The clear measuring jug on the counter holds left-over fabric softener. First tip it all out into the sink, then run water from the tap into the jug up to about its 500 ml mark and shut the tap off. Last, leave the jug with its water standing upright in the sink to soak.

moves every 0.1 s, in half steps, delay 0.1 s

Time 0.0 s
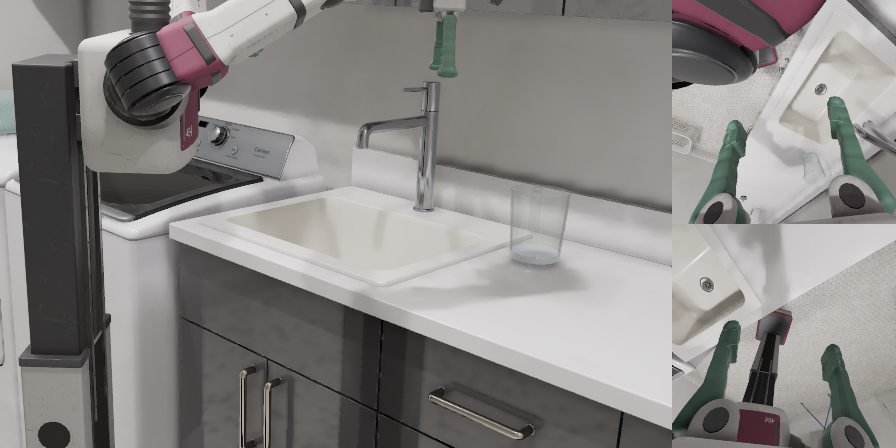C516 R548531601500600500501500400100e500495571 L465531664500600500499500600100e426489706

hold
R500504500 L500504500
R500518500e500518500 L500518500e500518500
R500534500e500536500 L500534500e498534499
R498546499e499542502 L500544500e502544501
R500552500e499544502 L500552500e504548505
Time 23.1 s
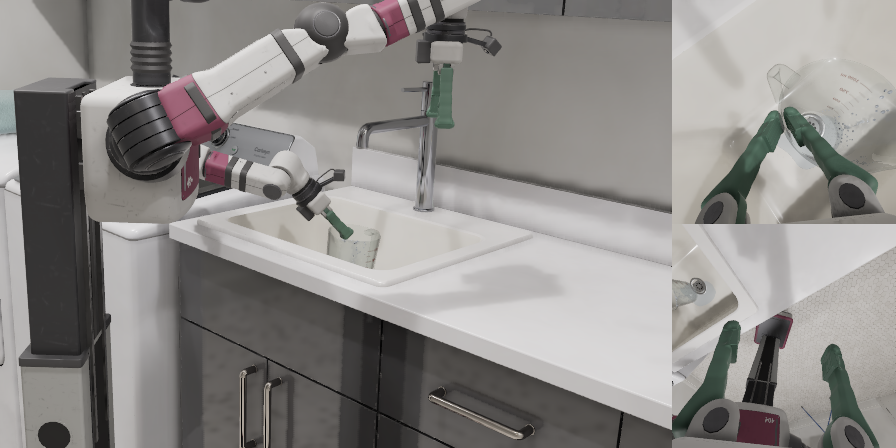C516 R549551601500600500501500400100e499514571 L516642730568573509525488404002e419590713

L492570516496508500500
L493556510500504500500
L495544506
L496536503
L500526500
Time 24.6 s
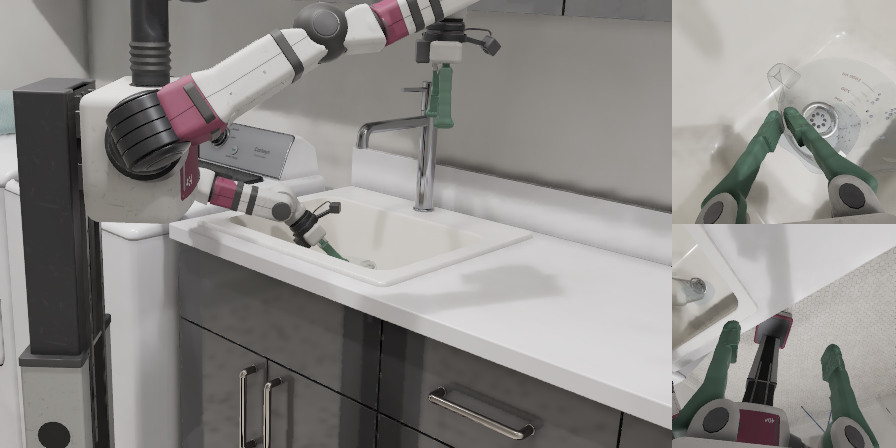C516 R548551601500600500501500400100e499514571 L515659733569572506521487403002e422601707

hold
hold
hold
hold
hold
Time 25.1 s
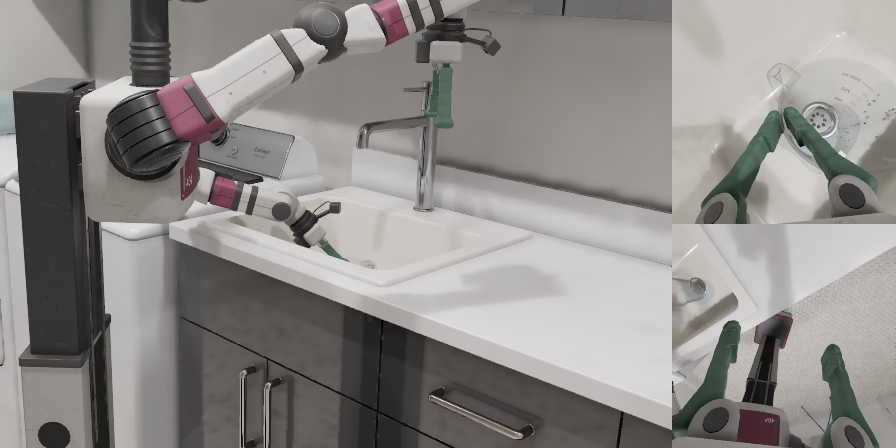C516 R548550600500600500501500400100e499514571 L515659733569572506521487403002e422601707

hold
hold
hold
hold
hold
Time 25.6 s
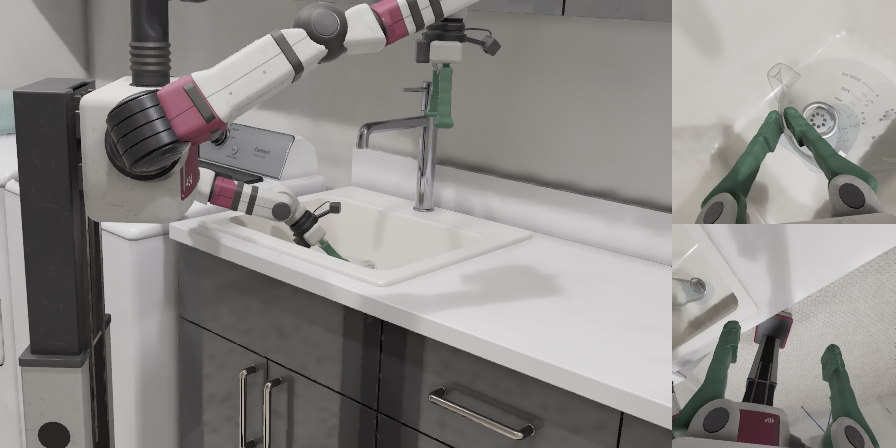C516 R548550600500600500501500400100e499514571 L515659733569572506521487403002e422601707

hold
hold
L501504498499500502540
L501504498499500502540
L500504500499500502540
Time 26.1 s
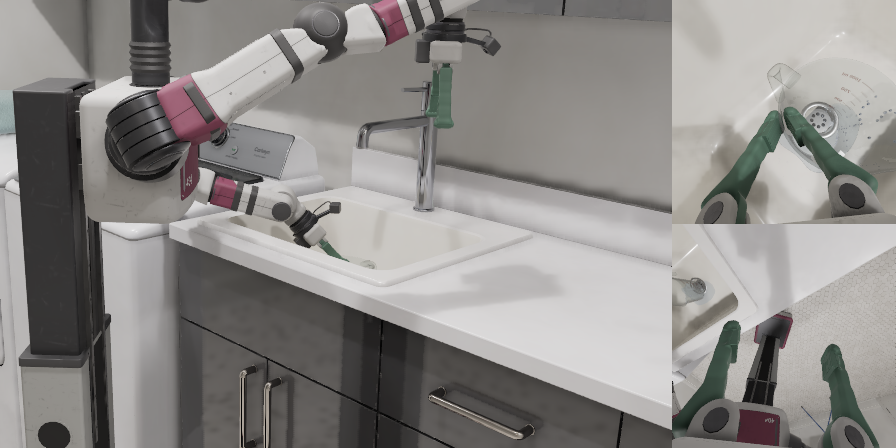C516 R548550600500600500501500400100e499514571 L515659733569572506521487403002e422601707

L500506500499500502540
L500504500499500502540
L501500498499500502540
L498498499499500502537
hold
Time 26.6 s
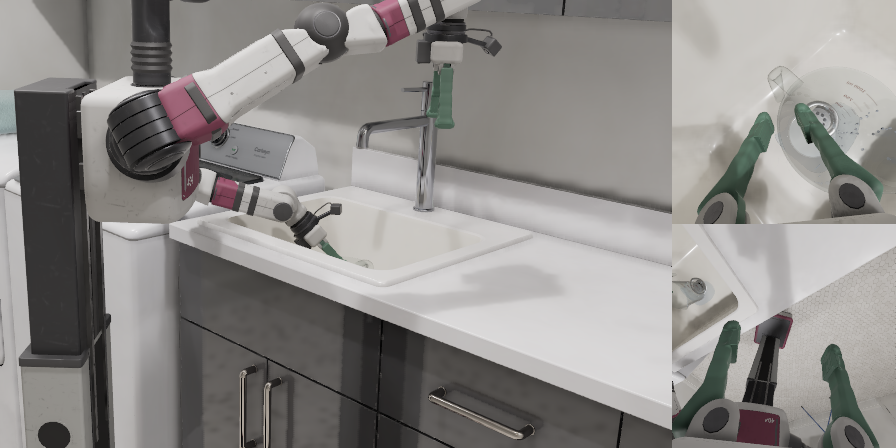C516 R549551601500600500501500400100e499514571 L515660733568573505521487403033e423601707

hold
hold
hold
hold
L498494499
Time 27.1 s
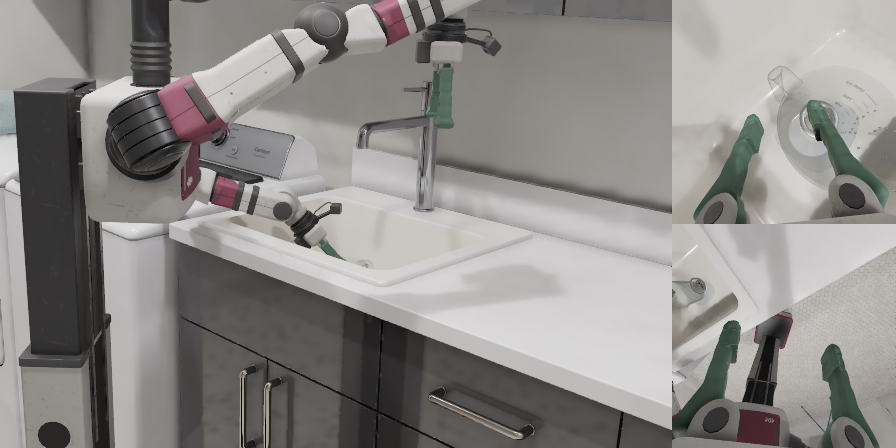C516 R548551601500600500501500400100e499514571 L515660733568573505521487403056e423601707

L492480498
L485464499
L480452499
L481442497500498500500
L484432496504494497500
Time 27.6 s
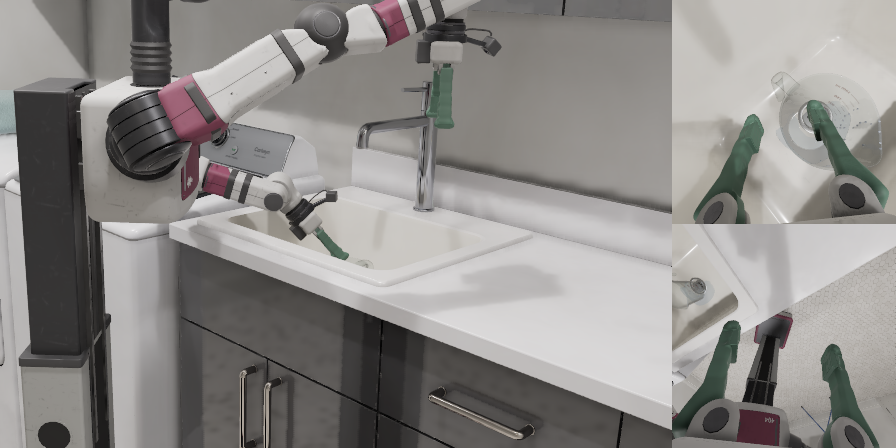C516 R548551601500600500501500400100e499514571 L511649732568573506522487403056e417590712

L492428498509490496497
L499432502515484492500
L505432507522476489490
L506424510524470484500
L502414513528466476487
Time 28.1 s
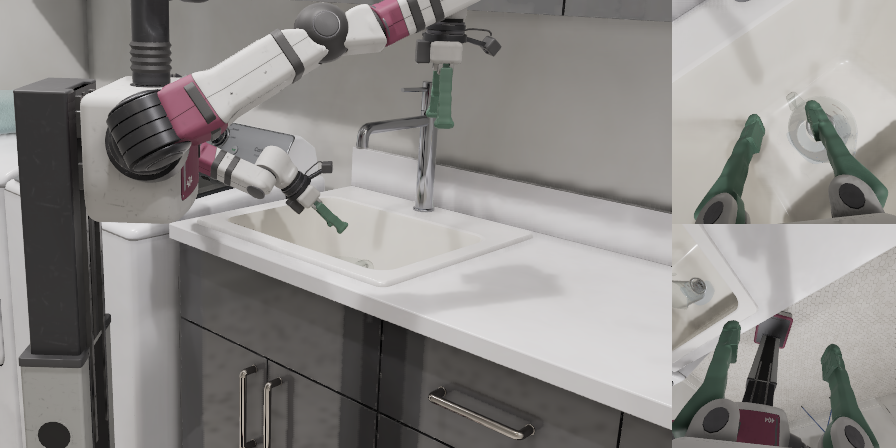C516 R548551601500600500501500400100e499514571 L510629733570565529539499408047e412579716

L498402517534462470500
L493392521534458466500
L491386522532458465500
L489382521532460465500
L487382520531462467500
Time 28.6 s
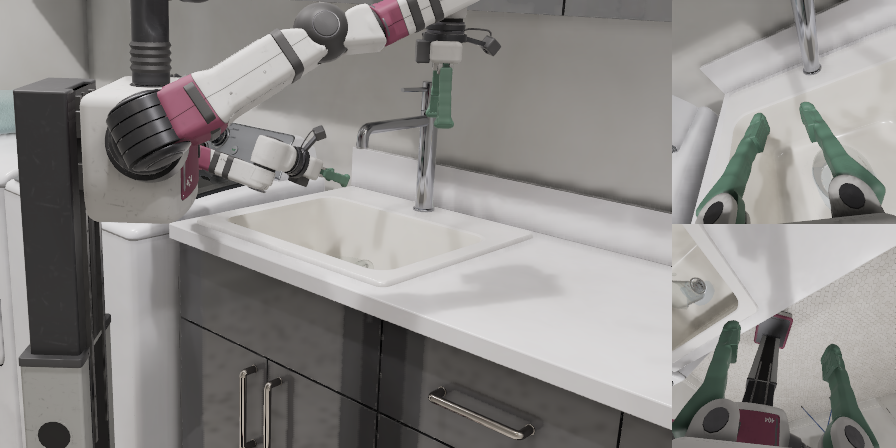C516 R548551601500600500501500400100e499514571 L509600738566529569571508430040e414583715

L489382517528464467500
L496380512526468468500
L509384505523476474500
L527390496516486479500
L552406487510500485500
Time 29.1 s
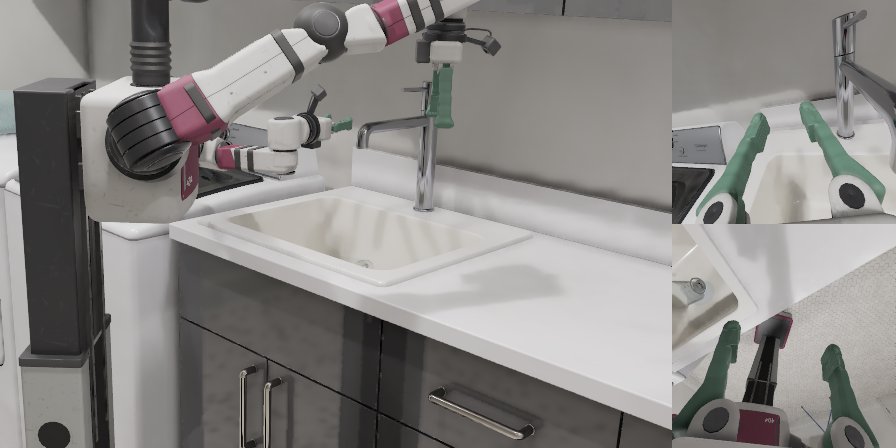C516 R548551601500600500501500400100e499514571 L510568740551498586586499449040e431587716

L579428478503514495500
L594450475499524502500
L596470476497528505500
L584484481497526505500
L561490487498520504500
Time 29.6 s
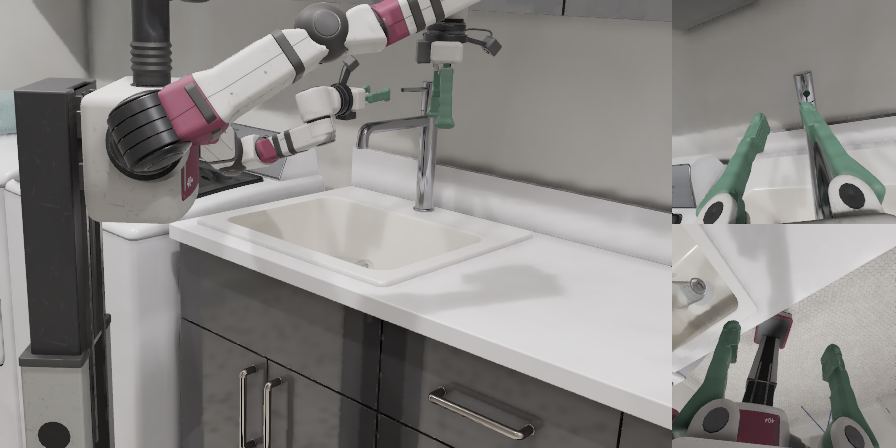C516 R549551601500600500501500400100e499514571 L532555734565498576576499435040e449590714

L536496492499512502500
L516500495
L503502499502502501500
L500500500
L500500500500502500500
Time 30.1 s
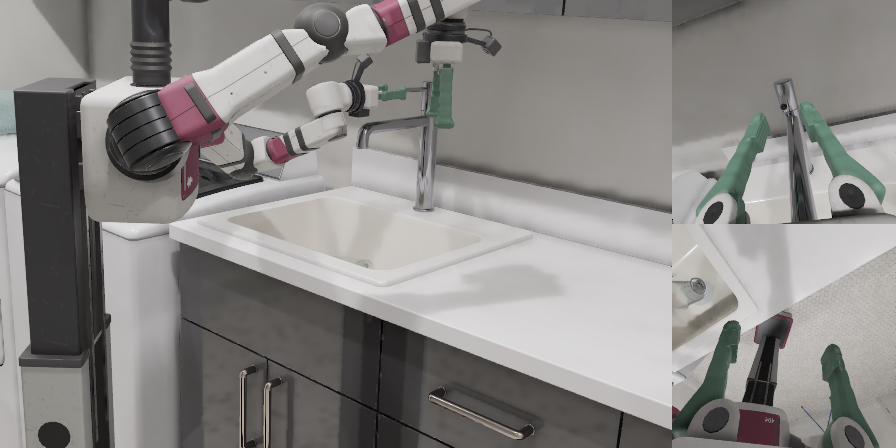C516 R548551601500600500501500400100e499514571 L539555733570499571571500430040e455592711

hold
hold
hold
hold
L501502498
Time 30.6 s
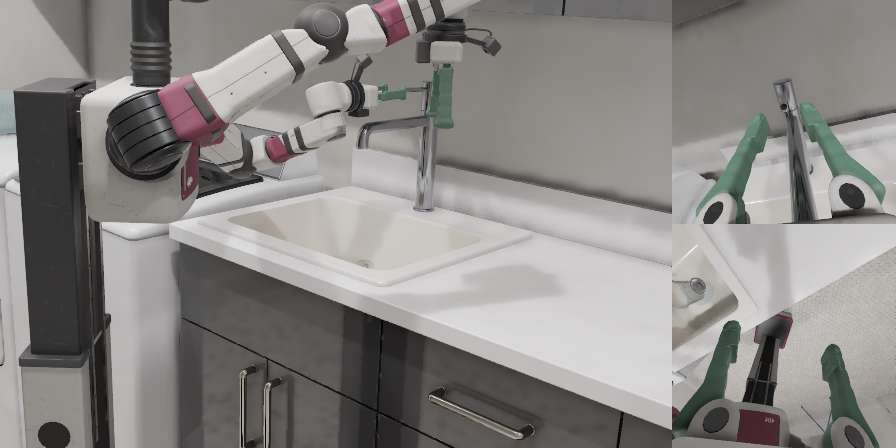C516 R548551601500600500501500400100e499515571 L539555733571499571571500429040e455591712

hold
hold
hold
L512498511500500500497
L525498522500500500493
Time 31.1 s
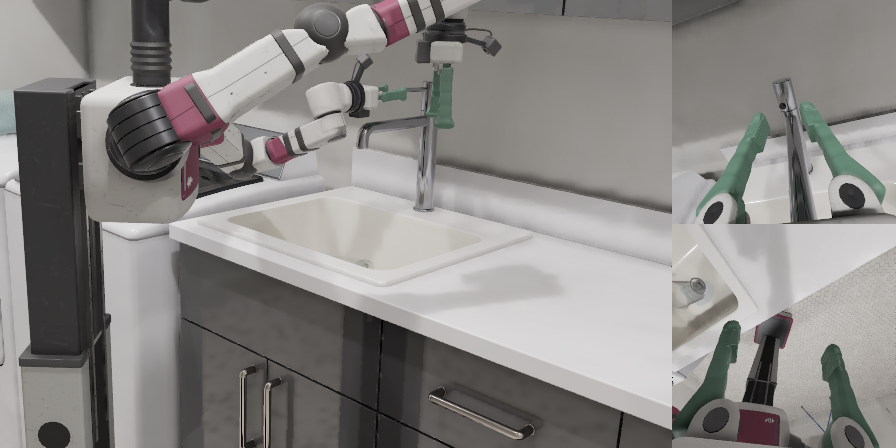C516 R548551601500600500501500400100e499514571 L540555734571500571571500429040e456591711

L531498527
L533498527500500500490
L530496525
L524498519
L511498510
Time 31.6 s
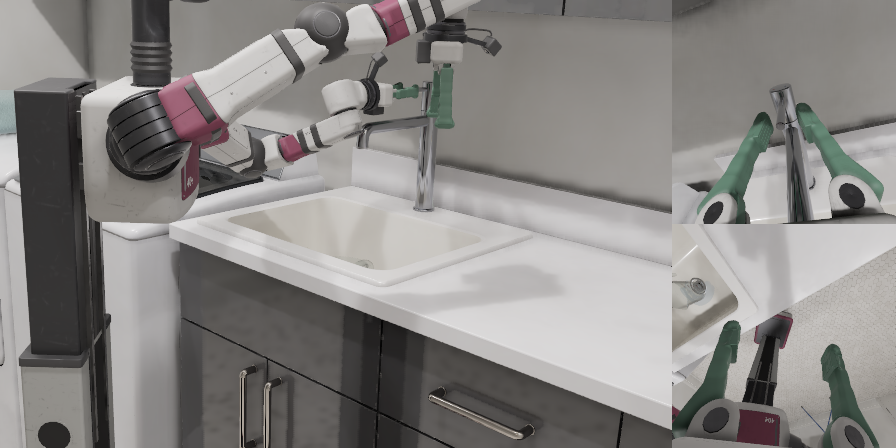C516 R549551601500600500501500400100e499514571 L549554741571500571571500429030e461590710

L502498501
hold
L498500499500500500470
hold
hold
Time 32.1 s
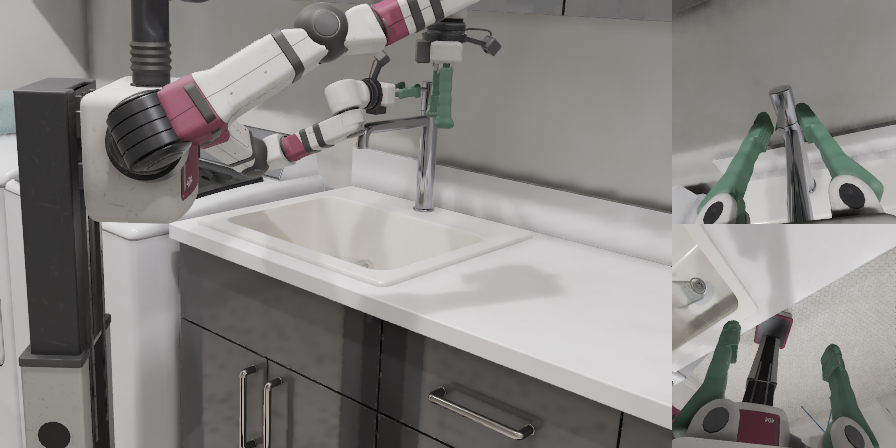C516 R548551601500600500501500400100e499514571 L549554741571500571571500429029e461590710

hold
hold
hold
hold
hold
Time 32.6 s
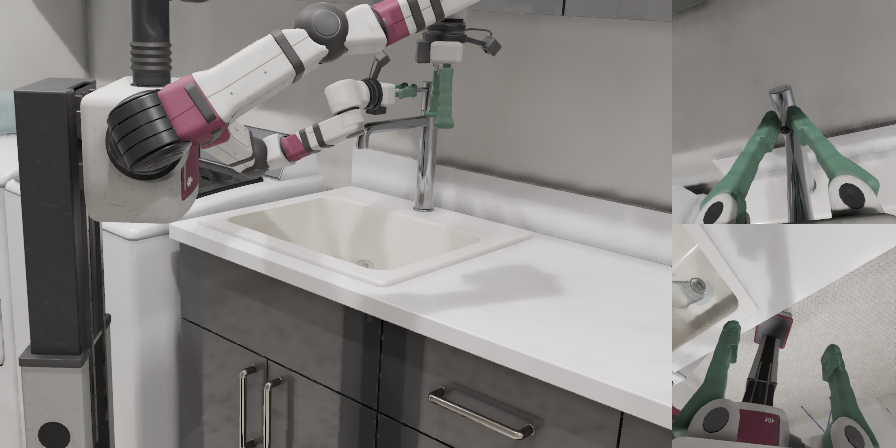C516 R548551601500600500501500400100e499514571 L549554742571500571571500429009e461590710

L501498498
L500488500
L502478501
L505470503
L506468505
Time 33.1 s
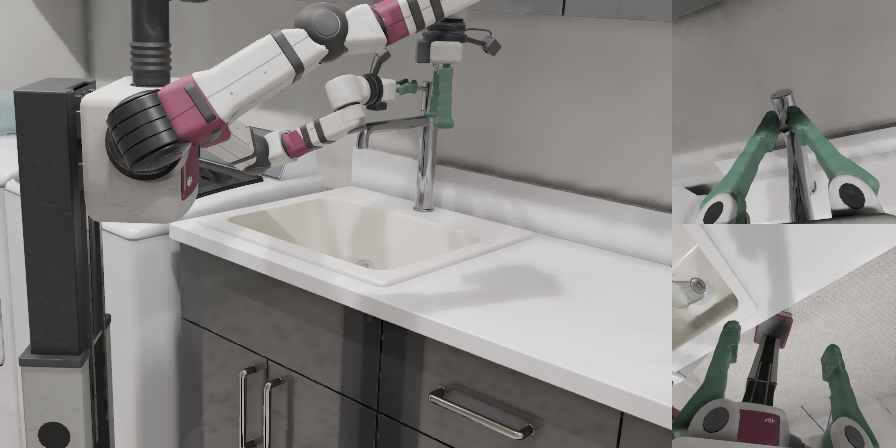C516 R548551601500600500501500400100e499514571 L549550742571500571571500429009e463587711

L508470506
L508478506
L504488505
L502496501
hold
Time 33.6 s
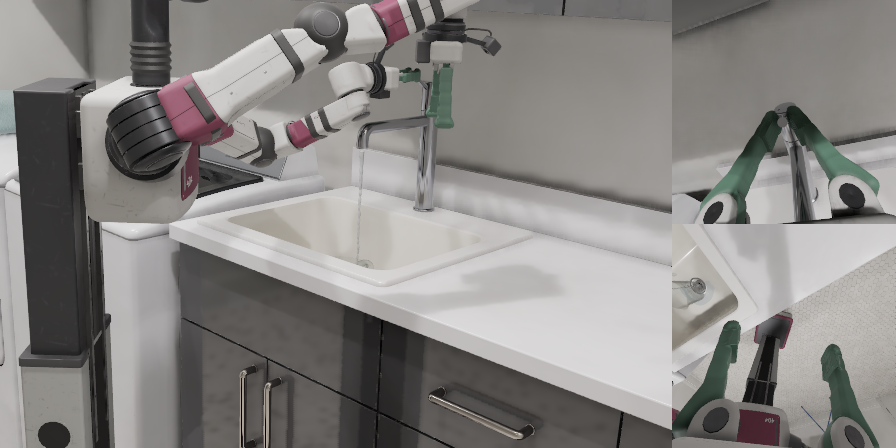C516 R548551601500600500501500400100e499514571 L551546743571500571571500429009e465584711

hold
hold
R500500500
hold
hold
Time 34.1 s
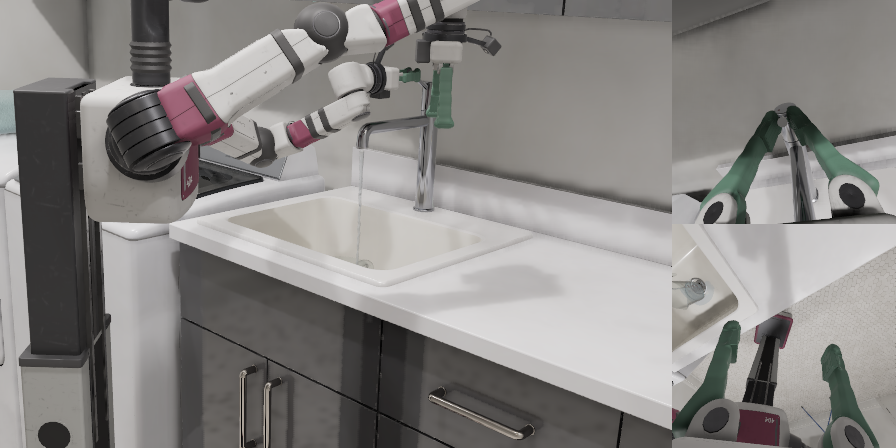C516 R548551601500600500501500400100e500515571 L551546743571500571571500429009e465584711

hold
hold
hold
hold
hold
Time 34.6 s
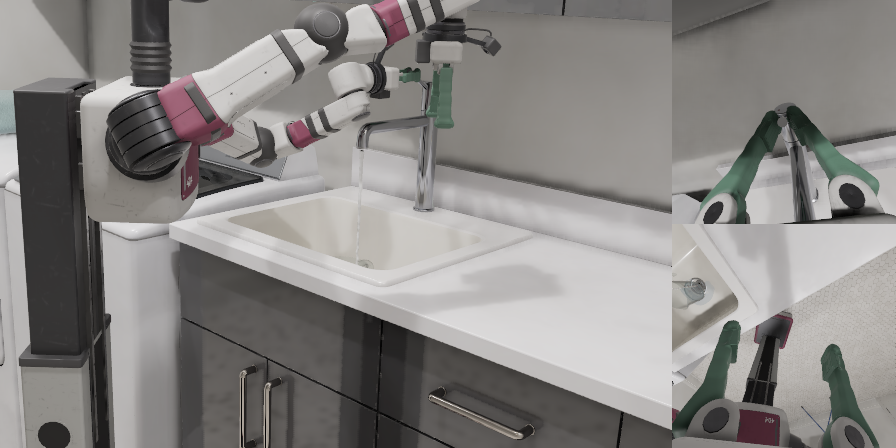C516 R548551601500600500501500400100e500515571 L551546743571500571571500429009e465584711

hold
hold
hold
hold
hold
